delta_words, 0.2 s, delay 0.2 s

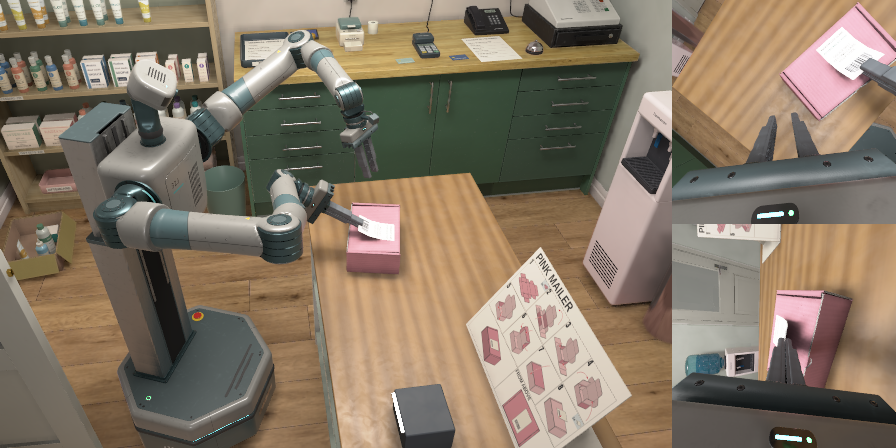R 57 1078 1319, 86 50 -7, -50 87 4, 0. L 101 1024 1512, 27 96 -11, -60 8 -79, 28. Base. Camera 1192, -1 63 77, 100 1 0

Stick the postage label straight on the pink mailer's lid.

R left 3 down 10 away 1 tipaway 0 L right 15 down 9 near 58 tipaway 6 cw 26 tipleft 5 B500500500
